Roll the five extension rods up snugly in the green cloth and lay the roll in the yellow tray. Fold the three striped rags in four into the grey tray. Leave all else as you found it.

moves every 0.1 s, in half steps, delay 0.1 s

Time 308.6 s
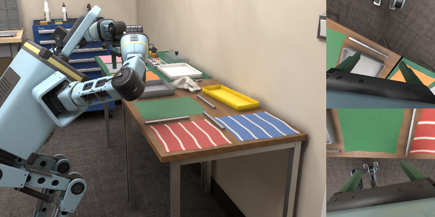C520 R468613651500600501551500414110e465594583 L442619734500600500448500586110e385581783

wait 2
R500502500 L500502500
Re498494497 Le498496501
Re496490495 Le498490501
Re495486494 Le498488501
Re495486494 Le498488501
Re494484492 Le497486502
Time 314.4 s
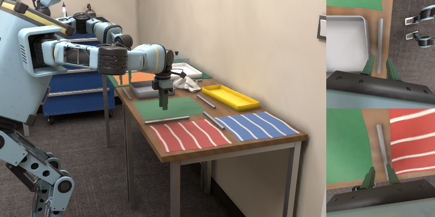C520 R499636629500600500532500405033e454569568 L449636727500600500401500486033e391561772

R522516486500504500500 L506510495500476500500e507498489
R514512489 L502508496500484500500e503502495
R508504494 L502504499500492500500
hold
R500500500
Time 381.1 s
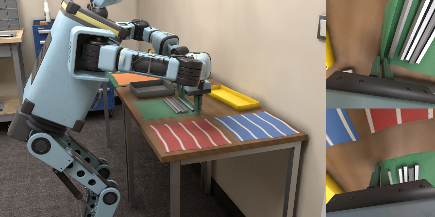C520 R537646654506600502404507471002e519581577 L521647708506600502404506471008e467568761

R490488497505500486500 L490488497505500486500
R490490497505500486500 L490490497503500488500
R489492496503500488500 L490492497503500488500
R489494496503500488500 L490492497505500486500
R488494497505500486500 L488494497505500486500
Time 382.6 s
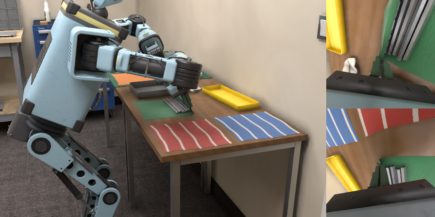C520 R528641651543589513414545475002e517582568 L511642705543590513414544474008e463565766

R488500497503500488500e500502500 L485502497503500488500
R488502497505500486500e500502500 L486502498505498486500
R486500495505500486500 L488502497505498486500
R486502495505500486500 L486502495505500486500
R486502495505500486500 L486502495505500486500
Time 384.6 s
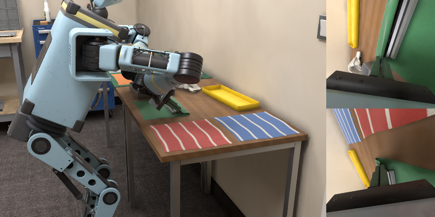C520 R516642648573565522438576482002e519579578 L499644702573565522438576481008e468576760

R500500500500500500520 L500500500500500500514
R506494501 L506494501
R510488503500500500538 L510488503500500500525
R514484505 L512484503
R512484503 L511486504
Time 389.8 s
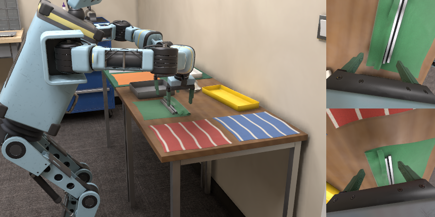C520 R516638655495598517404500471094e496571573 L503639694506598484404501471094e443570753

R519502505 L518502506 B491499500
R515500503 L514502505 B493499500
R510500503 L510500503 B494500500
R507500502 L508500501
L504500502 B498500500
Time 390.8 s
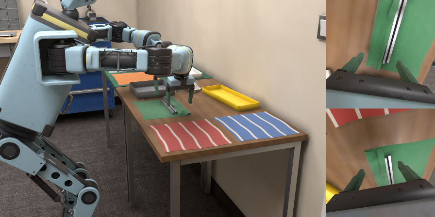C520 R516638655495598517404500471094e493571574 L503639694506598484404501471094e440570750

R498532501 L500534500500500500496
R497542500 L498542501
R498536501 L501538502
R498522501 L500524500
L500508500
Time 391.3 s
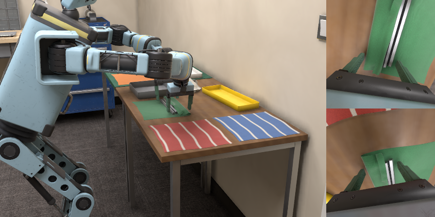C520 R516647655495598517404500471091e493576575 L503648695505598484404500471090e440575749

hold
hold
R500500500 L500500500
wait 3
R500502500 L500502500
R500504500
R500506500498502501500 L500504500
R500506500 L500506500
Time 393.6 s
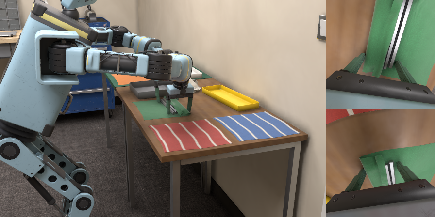C520 R516648655495598517404500472085e493576575 L503649695505598483404500471085e440576749

R503500500500498500497 L503500500500500500497
hold
R500500500500500500497 L500500500500500500497
hold
R500500500500500500497 L500500500500500500497
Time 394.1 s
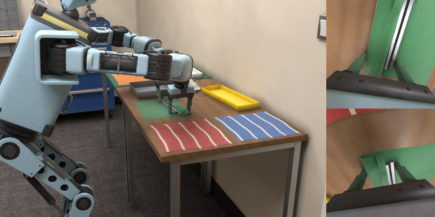C520 R516648655495598517404500471079e493576575 L504649695506598483404500471079e441576749

hold
R500500500500500500497 L500500500500500500497
hold
R500500500502500496497 L500500500502500496497
R501498502504500492500 L501498502504502492500
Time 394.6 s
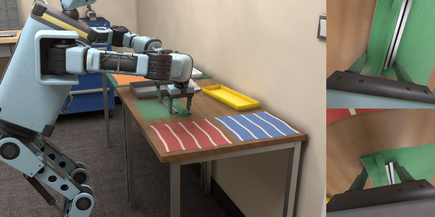C520 R516648655495598517404500471075e493576575 L504649695506598483404501471075e440576749

R501498502504500489500 L501496502503502490500
R501496502503500488500 L501496502504500489500
R500496500503500490500 L500496500504500489500
R500496500503500490500 L500498500503500490500
R502498499502500493500
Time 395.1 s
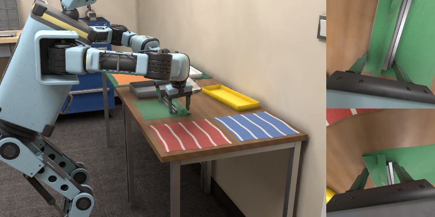C520 R516647655505598520405510471072e493575572 L504648695515598487405511472072e439574751

hold
R501500502
hold
hold
hold
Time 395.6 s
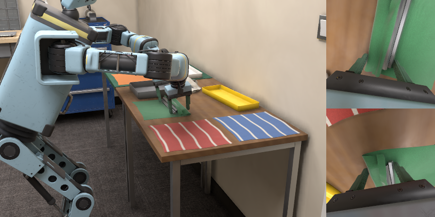C520 R516647655507598520405512472072e493575572 L504648695516598487405512472072e439574751

R502504499498500507500 L503502500499500506500
R502506499495500514500 L504504502497500512500
R502508499495500517500 L504504502497498515500
R500506500495500514497 L501506502495498514497
R502504499496500508500 L502504499496500508500
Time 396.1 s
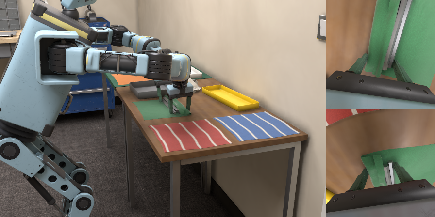C520 R517648655498598518404503471071e493576575 L504649695508599485404503471072e441576749

R504502502498500504497 L503502500498500504497
R504502502 L506498501500500500497
R506500501500500500497 L507500502500500500497
R506500501 L507500502500500500497
R507500502500500500497 L504500502500500500497
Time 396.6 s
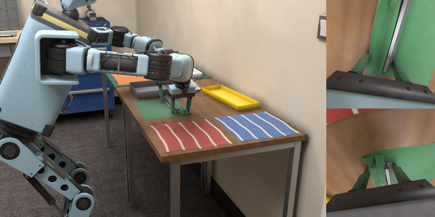C520 R518648655495599516404500471063e493577576 L506649695505599484404500471063e441576747

L503500500500500500497
R501500502500500500496 L501500502500500500497
L500500500500500500496
hold
hold
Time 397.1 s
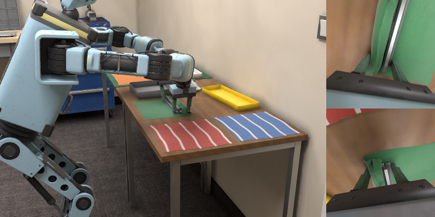C520 R518648656495599516404500471057e493577577 L506649696505599484404500471057e442576747

hold
hold
hold
hold
hold
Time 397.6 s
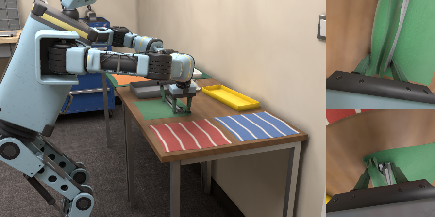C520 R518648656495599516404500471057e493577577 L506649695505599484404500471057e442576747

hold
hold
R503502500500500500497 L503500500500500500497
R506502501 L504502502
R506502501500500500497 L506502501500500500497
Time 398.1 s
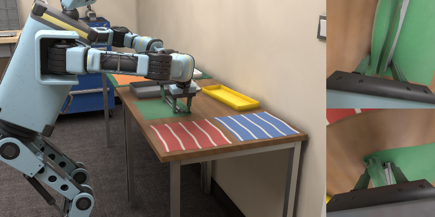C520 R519648656495599516404500471054e493577577 L506649696505599484404500471054e442576747

R504502502
R504500502500500500497 L503500500500500500497
R504500502 L504500502
R503502500500500500497 L503500500500500500497
hold
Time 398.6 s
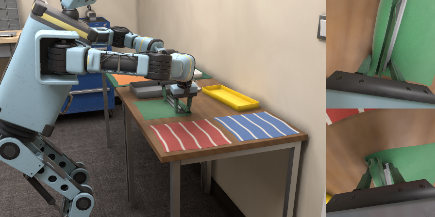C520 R520648656495599516404500471046e493577578 L507649696505599484404500471046e442577747

R500500500500500500496 L500500500500500500496
hold
hold
hold
R500502500
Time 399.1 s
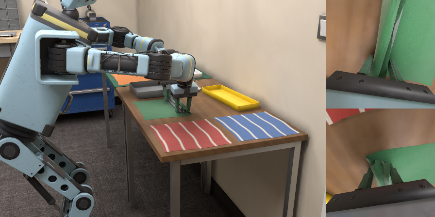C520 R520648656495599516404500471042e493577578 L507649696505599484404500471042e442577747

hold
hold
hold
R500502500501500502495 L502500499500500500495
R498502501
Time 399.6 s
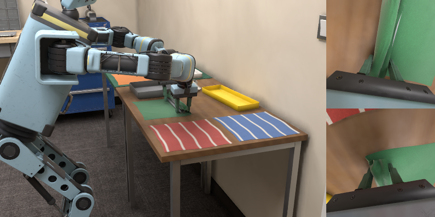C520 R520648656495599516404500471042e493577578 L507649696505599484404500471042e442577746

R498502501500500500493 L502500499500500500495
hold
R500502500
hold
hold
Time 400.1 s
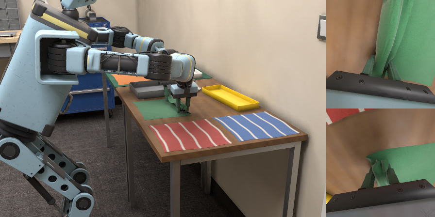C520 R520648656495598517404500471032e493577578 L507649696505599484404500471034e442577746

hold
hold
hold
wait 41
R500502500501500502494 L500500500500500500493
L501500502
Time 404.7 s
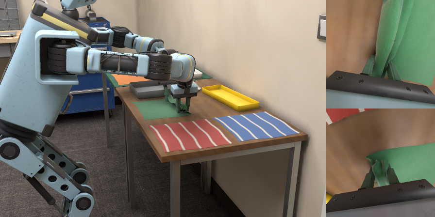C520 R520648656495598517404500471031e493577578 L507649696505599484404500471031e442577746

R503502500
L504502502500500500493
R503502500499498498493
R502502499499498498504
R500502500
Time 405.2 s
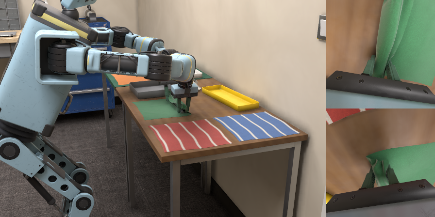C520 R520648656495598517404500471030e493577578 L508649696505598483404500471031e442577746

L501500502
hold
hold
hold
hold
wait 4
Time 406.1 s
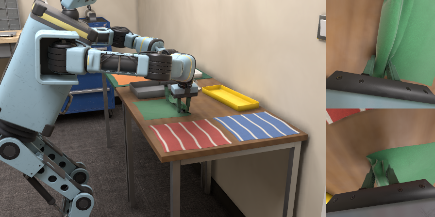C520 R520648656495598517404500471030e493577578 L508649696505598483404500471031e442577746

R502498499503498490500 L501498502503500490500
R502496499505498481500 L501496502507498479500
R502494499506498475500 L501494502507498474500
R502494499506498475500 L503494500506500475500
R502494499506498475500 L503494500506500475500
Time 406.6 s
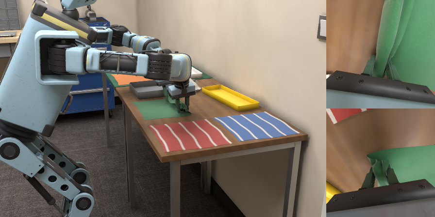C520 R520647656511597521406516472030e493575573 L508649696521597488406517471031e439575750

R502494499507498477500 L501492502507500474500
R502494499507498477500e498488481 L501492502509500475500e490486516
R500494497507498477500 L501494502507500477500e491490512
R499496498506498475500 L501494502507500477500
R500496500506500475500 L501494502506500475500
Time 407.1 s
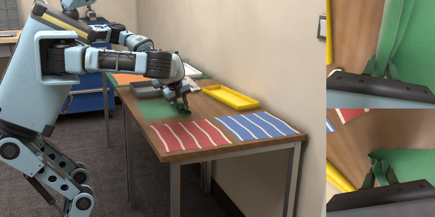C520 R521646656532591528412539473030e492574568 L508647696542591494412539473031e437573754

R502496499507498477500 L501494502506500475500
R502496499507498477500 L501494502507498477500
R499496498506498475500 L501494502509498475500
R499496498506498475500 L501494502507500474500
R499498498506500478500 L501494502506500475500
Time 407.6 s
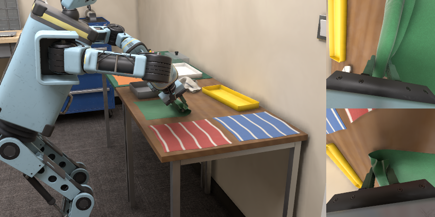C520 R521645656551579534423559477030e491577565 L508646696561579500423559477030e434576756

R500498500506500478500 L501496502506500475500
R500498500506498475500e496516495 L501496502506498475500e495514504
R499498498506498478500 L500496500507498477500
R499500498505498486500 L500496500505500486500
L501498502501500494500
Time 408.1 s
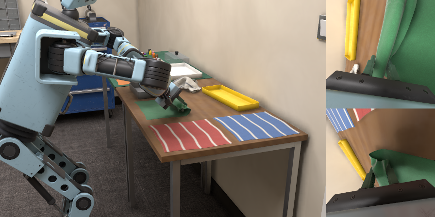C520 R521644656565566538436574481030e490581563 L508645696575566504436574481030e433580757

hold
hold
R502496499497500500510
R502492499497500500524
R497488500
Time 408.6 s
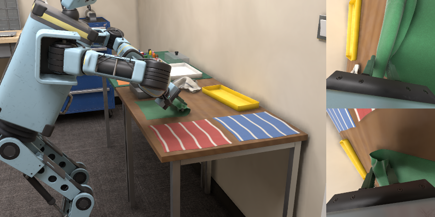C520 R521642656566566537436575481044e490581563 L508645696575566504436574481031e433580757

R490492497498498501526
R483494495498498504500
R477500493496500511512
R477500493495500519500
R479508493493500526504
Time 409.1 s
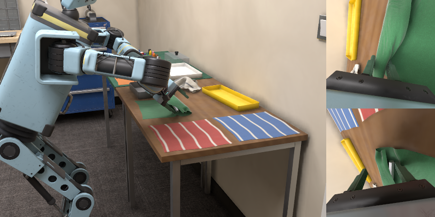C520 R517640655561571536432570479079e491578562 L508645696575566504436574481030e433580757

R489508496491500530500 L500498500
R493512498489500534500
R500512500489500534500e505474516
R504512502490500533500e506478523
R506512501490500533500
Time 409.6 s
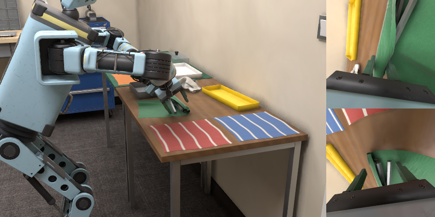C520 R516643655538588529415545474083e492572565 L508645696575566504436574481030e433580757

R504514502490500533500
R504512502490500533500
R502512503490500533500
R501514502490500533500
R500514500490500533500
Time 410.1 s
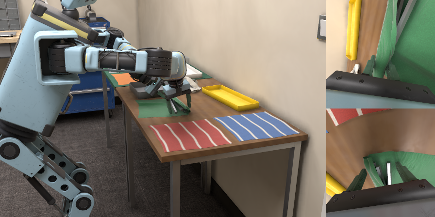C520 R517646655509598520406514471083e493573572 L508645696575566504436574481030e433580757

R502508499490500533500
R500500500491500530500
R498498501495500519500
hold
hold
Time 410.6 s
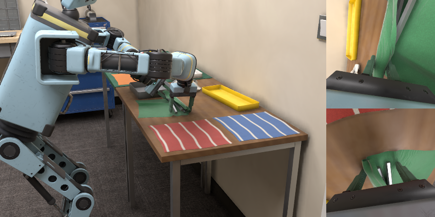C520 R517647655487598514405492470083e493576579 L508645696575566504436574481030e433580757

R502484499502502496500
R503468498502502493500
R503462495503502488500
R502468493502502480500
R503474490501502476500
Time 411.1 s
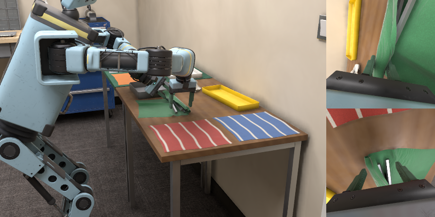C520 R518640654497599516404502472083e493571574 L508645696575566504436574481030e433580757

R499478488502500473496e498468471
R496486485502500470500
R496492485502500470493
R496498485502502470500
R495500484502504470494
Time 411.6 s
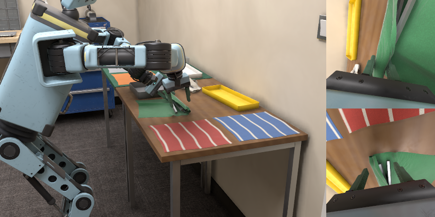C520 R517637651524595518408528473072e492565567 L508645696575566504436574481030e433580757

R495504484501502472500
R496504482501502472494
R495504484502502470500
R493506485502502470493
R495506487503504472500e499508496
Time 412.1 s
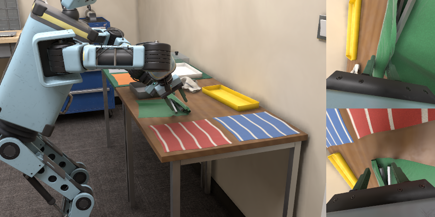C520 R516638646549585519418552476053e491567563 L508645696575566504436574481030e433580757

R497508490503504472494
R497508492505502473500
R495510494504502476497
R498508494502502480500
R498506497502500486500
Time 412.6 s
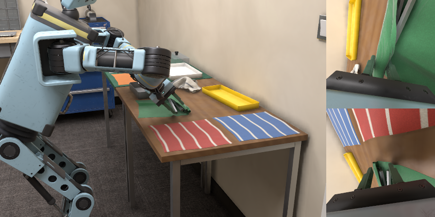C520 R515640644567571520432570480044e491571563 L508645696575566504436574481030e433580757

hold
hold
hold
R509504505500500500497
R519510511500500500493
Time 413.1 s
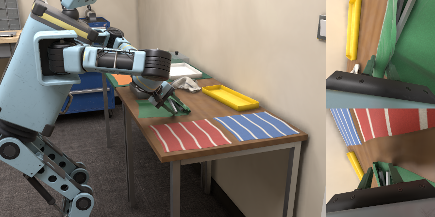C520 R516641644569569521434572480041e491572563 L508645696575566504436574481030e433580757

R528512513500500500495
R535508516
R533504512
R525500509e503492513
R515500503e502492506
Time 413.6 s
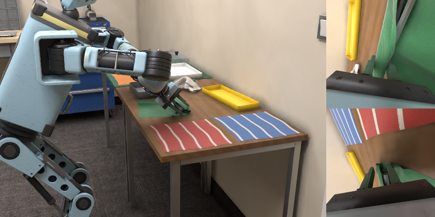C520 R523642648569569521434572480036e492573566 L508645696575566504436574481030e433580757

hold
hold
hold
R497500500500502500464
hold
R500500500
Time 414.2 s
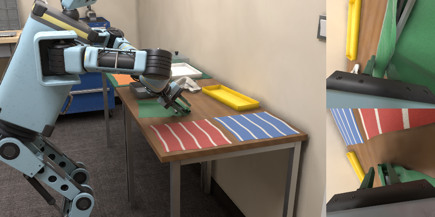C520 R524642648569569520434572481028e492573567 L508645696575566504436574481030e433580757

hold
hold
hold
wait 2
R500496500500500503500
R500494500498498504500
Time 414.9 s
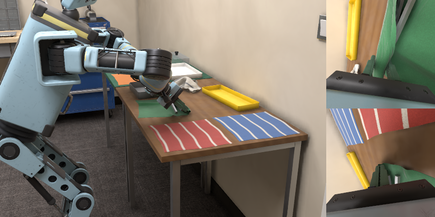C520 R524642648569569520433572481002e492572567 L508645696575566504436574481030e433580757

R501492502498498507500
R501490502497500510500
R503486500497500510500
R501486502497500510500
R501486502496500511500
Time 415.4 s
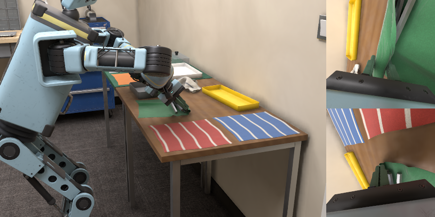C520 R525640648564575519429567479002e492569566 L508645696575566504436574481030e433580757

R501486502496500511500
R500484500497500512500
R500486500497500512500
R500486500497500512500
R498486501496500511500
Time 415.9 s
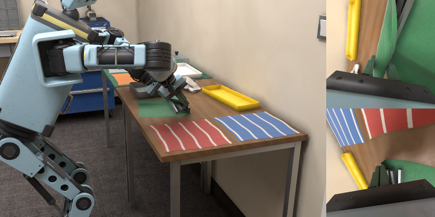C520 R525636648555581517422558477002e492565567 L508645696575566504436574481030e433580757

R498484501496500511500
R500486500497500512500
R500486500497500512500
R498486501496500511500
R498486501496500511500
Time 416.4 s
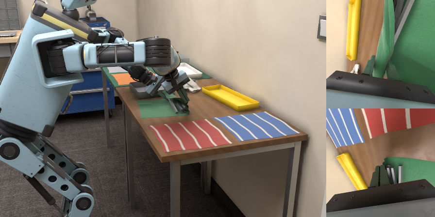C520 R524632648546587514416548475002e492562567 L508645696575566504436574481030e433580757

R497488500497500510500
R497490500498500507500
R499492498498500504500
R500496500500500503500
hold
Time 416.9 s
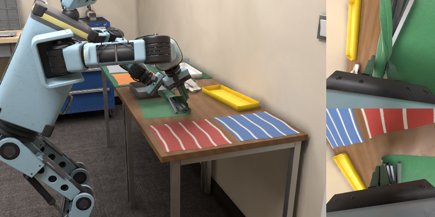C520 R524630649540591512413542474002e492560568 L508645696575566504436574481030e433580757

hold
hold
R500492500500500503500e499488506
R500484500498500504500
R501480502498500504500
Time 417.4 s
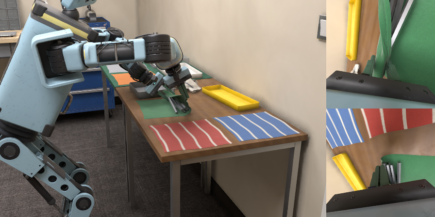C520 R524628649539591512413541473002e492558568 L509645696575566504436574481030e433580757

R497486500498500504500
R492490496499500498500
R485500494502502493500
R478506492504502489500
R476510489503500488500
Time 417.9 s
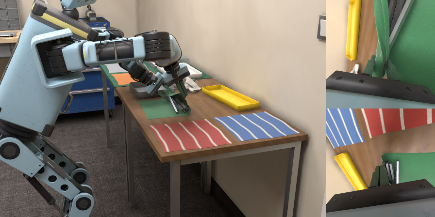C520 R521627648542590512414544474002e491558567 L508645696575566504436574481030e433580757

R476512489503500488500
R478514492504500489500
R479518493504500489500
R482522494503500488500
R483526495503500488500
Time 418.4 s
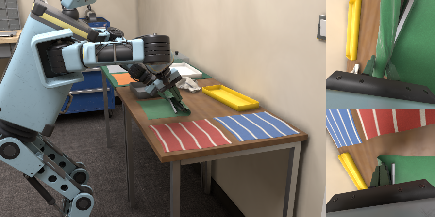C520 R516631646552584515419554476002e491561564 L508645696575566504436574481030e433580757

R486526495504500489500
R488526494504500489500
R488526494503500488500
R489528496503498488500e501520504
R493528498503498488500e502518506
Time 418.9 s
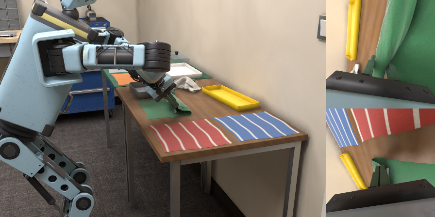C520 R513638644561577518426563478002e492567564 L508645696575566504436574481030e433580757

R496526498503500490500
R497526500
R500520500
R500516500
R500508500
